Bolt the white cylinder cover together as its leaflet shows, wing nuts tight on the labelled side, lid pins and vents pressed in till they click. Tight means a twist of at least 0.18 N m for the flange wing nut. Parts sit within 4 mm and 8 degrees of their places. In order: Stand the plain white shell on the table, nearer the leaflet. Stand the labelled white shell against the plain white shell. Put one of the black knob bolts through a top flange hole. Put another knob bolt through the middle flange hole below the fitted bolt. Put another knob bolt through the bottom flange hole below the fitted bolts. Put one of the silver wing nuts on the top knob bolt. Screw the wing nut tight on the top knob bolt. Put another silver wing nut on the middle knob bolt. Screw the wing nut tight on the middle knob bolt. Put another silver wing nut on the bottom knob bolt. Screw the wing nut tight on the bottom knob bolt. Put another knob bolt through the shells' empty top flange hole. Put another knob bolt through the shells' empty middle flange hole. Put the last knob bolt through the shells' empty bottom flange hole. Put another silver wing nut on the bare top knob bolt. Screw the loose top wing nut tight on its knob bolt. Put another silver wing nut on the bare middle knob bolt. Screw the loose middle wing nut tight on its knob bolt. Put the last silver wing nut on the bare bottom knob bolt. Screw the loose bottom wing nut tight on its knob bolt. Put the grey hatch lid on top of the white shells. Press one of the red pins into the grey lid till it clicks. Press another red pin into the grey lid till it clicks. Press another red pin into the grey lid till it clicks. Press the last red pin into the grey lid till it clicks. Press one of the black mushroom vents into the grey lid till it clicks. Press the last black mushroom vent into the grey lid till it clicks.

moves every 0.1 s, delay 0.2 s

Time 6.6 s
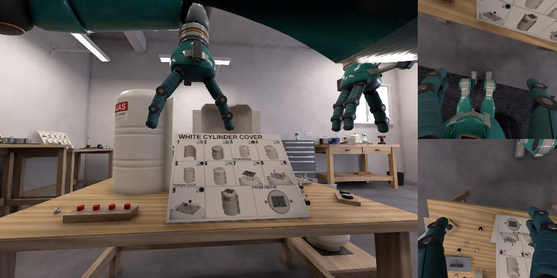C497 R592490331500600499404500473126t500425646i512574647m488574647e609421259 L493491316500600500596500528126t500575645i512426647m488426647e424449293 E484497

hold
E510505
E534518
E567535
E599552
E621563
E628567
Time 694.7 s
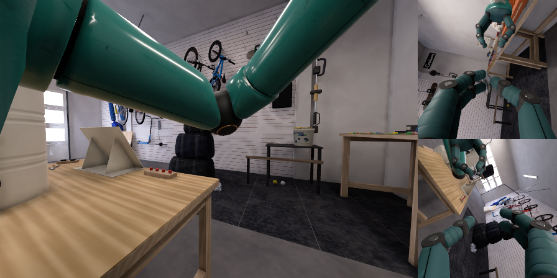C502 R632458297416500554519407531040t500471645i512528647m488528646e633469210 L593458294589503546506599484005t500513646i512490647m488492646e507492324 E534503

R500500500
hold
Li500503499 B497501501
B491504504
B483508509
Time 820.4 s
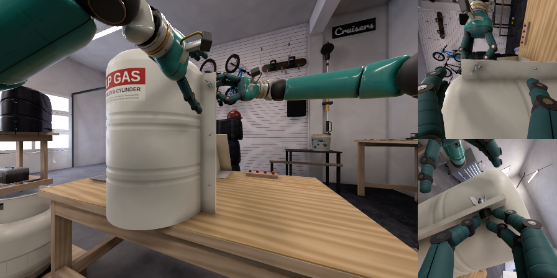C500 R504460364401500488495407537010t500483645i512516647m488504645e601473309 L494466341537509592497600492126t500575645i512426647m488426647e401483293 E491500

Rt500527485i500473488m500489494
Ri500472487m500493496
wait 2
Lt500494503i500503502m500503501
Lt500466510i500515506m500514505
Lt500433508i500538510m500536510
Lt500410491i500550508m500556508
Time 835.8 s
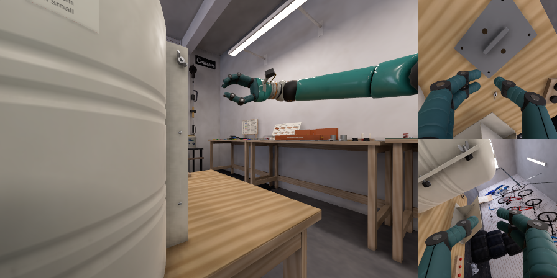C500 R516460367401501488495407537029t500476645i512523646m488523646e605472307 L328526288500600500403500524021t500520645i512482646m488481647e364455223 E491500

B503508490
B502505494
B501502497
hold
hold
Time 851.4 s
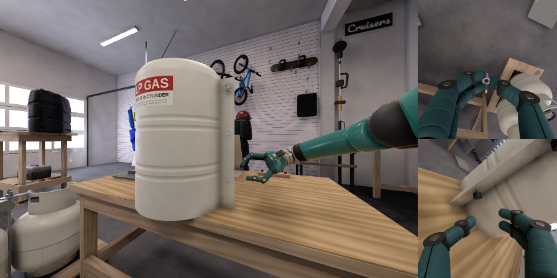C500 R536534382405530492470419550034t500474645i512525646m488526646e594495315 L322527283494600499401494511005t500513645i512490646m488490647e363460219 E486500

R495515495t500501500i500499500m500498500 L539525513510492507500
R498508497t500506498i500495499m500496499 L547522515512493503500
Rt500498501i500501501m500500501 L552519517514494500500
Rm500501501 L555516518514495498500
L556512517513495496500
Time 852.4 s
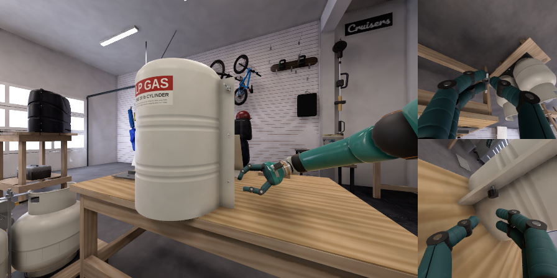C500 R533543379405530492470419550027t500478645i512522647m488522647e594500314 L372546300486592536402492482005t500513645i512490646m488490647e363458214 E486500

L557500514511495489500
L556498514511496488500e499515520
L557496515511496487500
L557494515510495486500
L555494514509495486500
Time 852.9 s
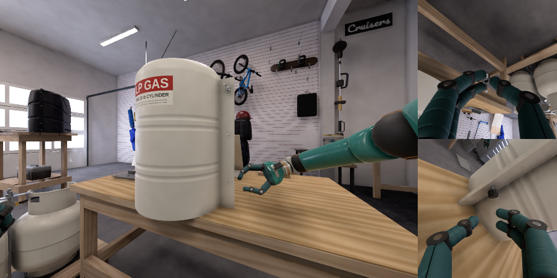C500 R533543379405530492470419550027t500478645i512522647m488522647e594500314 L404546309499584555405516474005t500513645i512490646m488490647e362465222 E486500

L555491514509496485500
L555488515509496484500
L554487515508496484500
L555486515508496483500
L553484515508496482500e519535533
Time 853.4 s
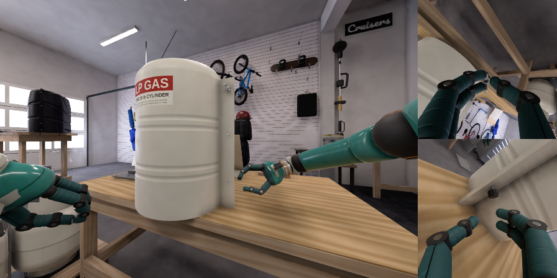C500 R533543379405530492470419550027t500478645i512522647m488522647e595500314 L435541318515570569416546471005t500513645i512490646m488490647e363481238 E486500

L553481515508496481500
L551479516507496481500
L550478516506496481500
L550476517506496479500e535535529
L549474519506496478500e537532526
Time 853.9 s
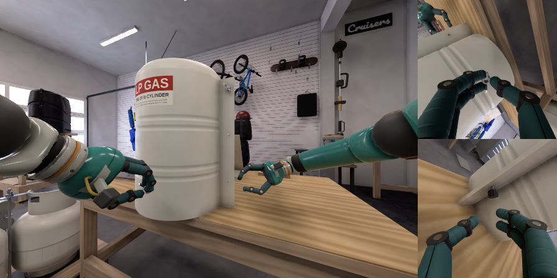C500 R533543379405530492470419550027t500478645i512522647m488522647e595500314 L465530327531552580440576474005t500513645i512490646m488490647e374501256 E486500

L547472520506496478500e540530523
L546470520506497477500e542529520
L544469521506497476500e544528516
L540468522505497476500e545525513
L535471521504498477500e541520510
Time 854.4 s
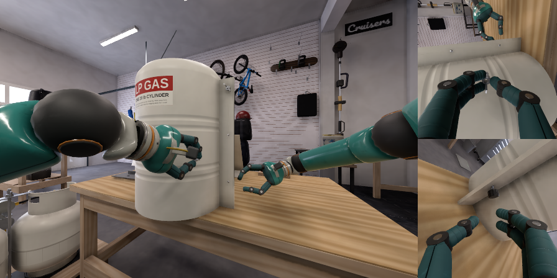C500 R533543379405530491470419550027t500478645i512522647m488522647e594500314 L492514339541527587479596480005t500513646i512490646m488490647e396519270 E486500

L528475519504499480500
L520481514503499486500
L512489508502499491500
L505494504
hold
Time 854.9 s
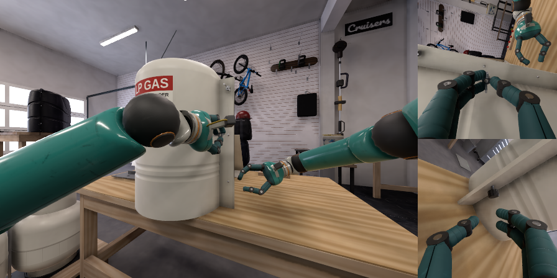C500 R533543379405530492470419550027t500478645i512522647m488522647e594500314 L508500348544506590514598486005t500513646i512490646m488490647e417528276 E486500

L500500500
hold
R499500500
R495502500
R489503499
R484504497
R483504496
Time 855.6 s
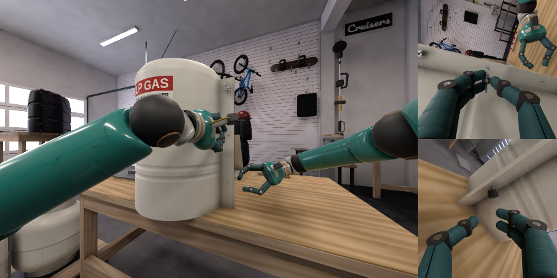C500 R532543379405530492470419550027t500478645i512522647m488522647e594500314 L509499349544504590516598487005t500513646i512490646m488490647e419529276 E486500

R488503495
R492501494
R496500494
R497500494
R498500495
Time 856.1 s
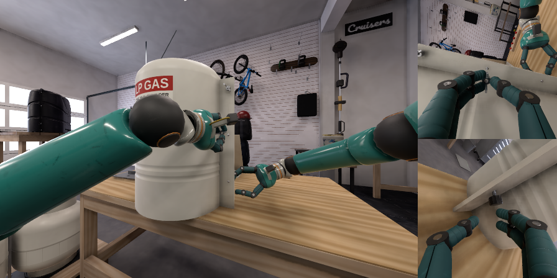C500 R525545377405530491470419550027t500478645i512522647m488522647e595501313 L509499349544505590516598487005t500513646i512490646m488490647e419529276 E486500

R498500496
hold
hold
hold
R500500499
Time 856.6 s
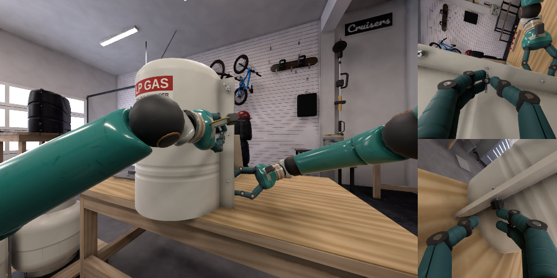C500 R524545374405530492470419550027t500478645i512522647m488522647e598500312 L509499349544505590516598487005t500513646i512490646m488490647e419529276 E486500

R499500498
hold
hold
hold
R503499501t500493500i500506500m500506500
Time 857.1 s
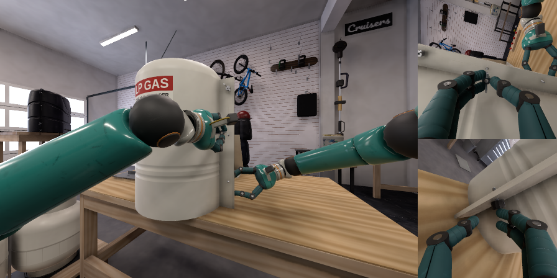C500 R523545374405530492470419550027t500478645i512522647m488522647e598500312 L509499349544505590516598487005t500513646i512490646m488490647e419529276 E486500

R507498502
R512495503t500495500
R517491503501499501500
R521483500502497502500
R523475496502496503500
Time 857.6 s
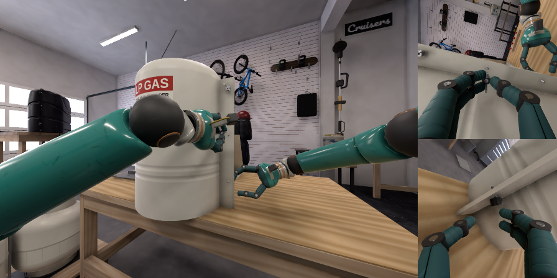C500 R527543375405530491470418550039t500471645i512528647m488527647e599499312 L509499349544505590516598487005t500513646i512490646m488490647e419529276 E486500

R522466490503495505500
R520459486504494506500
R516454486504495507500
R509452489504497509500
R499454496504499511500
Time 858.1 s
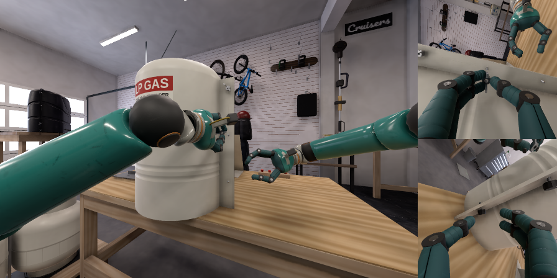C500 R539526370404523485473413542040t500471645i512528647m488528647e605493309 L509499349544504590516598487005t500513646i512490646m488490647e419529276 E486500

R490458503503502511500
R484467508502505510500
R482474510502506509500
R484484509502505507500
R488492507501504504500
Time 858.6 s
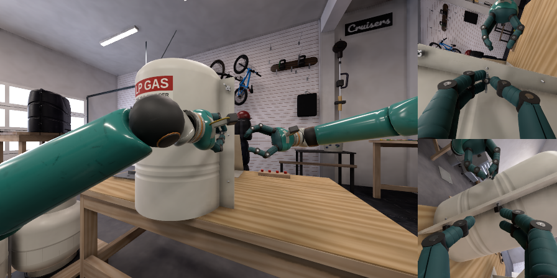C500 R535503371401505489491408537040t500471645i512528647m488528647e611487305 L509499349544505590516598487005t500513646i512490646m488490647e419529276 E486500

R494497504
hold
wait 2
R497501501t500503499i500498499m500497499
R492502503t500513497i500490498m500490498
R488502504t500503500i500497500m500497500
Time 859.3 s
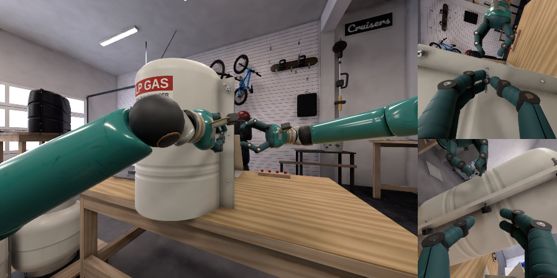C500 R531500373400500494498407536040t500471645i512528647m488528647e610488306 L509499349544505590516598487005t500513646i512490646m488490647e419529276 E486500

R485502504500499500500t500513497i500489498m500490498
R485502502t500496502i500502501m500502501
R486501500
R490500500t500493502
R493500500e498497502
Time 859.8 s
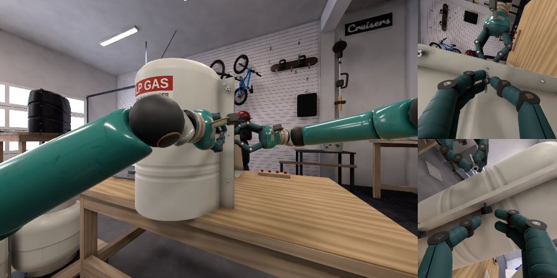C500 R525501375400500493497407536020t500482644i512519645m488519645e606490309 L509499349544505590516598487005t500513646i512490646m488490647e419529276 E486500

R496500500
hold
hold
Rt500505500i500496500m500496500
Ri500495500m500495500
Rt500505500i500495500m500495500
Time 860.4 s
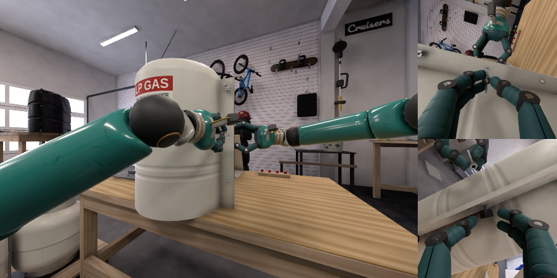C500 R521501375400500493497407536032t500475646i512524647m488523647e605489309 L509499349544505590516598487005t500513646i512490646m488490647e419529276 E486500

Rt500505500i500495500m500495500
Rt500505500i500495500m500495500
Rt500505500i500495500m500495500
Rt500501500i500499500m500495500
Rm500495500
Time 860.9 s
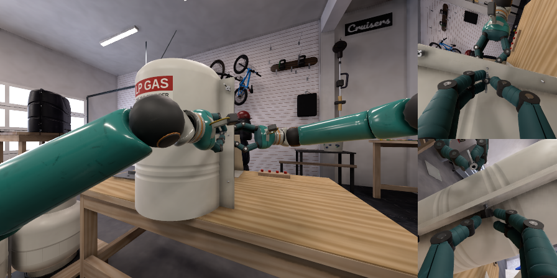C500 R521501375400500493497407536017t500482646i512518647m488516647e605489309 L509500349544505590516598487005t500513646i512490646m488490647e419529276 E486500

Ri500500499m500495500
Rm500495500
Rm500495500
Rt500502499m500499500
Rt500513495i500491497m500493496
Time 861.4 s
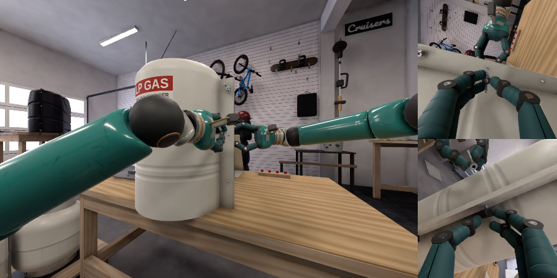C500 R521501375400500493497407536014t500483646i512518647m488509647e605489309 L509499349544505590516598487005t500513646i512490646m488490647e419529276 E486500

Rt500519492i500485495m500488494
Rt500513495i500487496m500492496
Rt500512495i500485495m500495498
Ri500482494
Rt500512495m500497499
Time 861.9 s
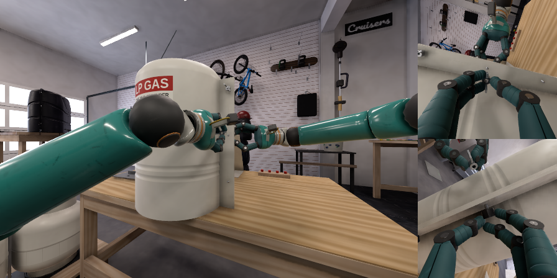C500 R521501375400500493497407536004t500488644i512519647m488499642e605489309 L509499349544505590516598487005t500513646i512490646m488490647e419529276 E486500

Rt500513494i500481493
R500500499t500514494m500496499
R499500498501502500500i500480492m500496498
R499499496502504499500t500515493i500479492
R500499495503504498500t500516493m500496498
R499499495504504498500t500516492i500478491m500496497
R499499497t500517492m500495497
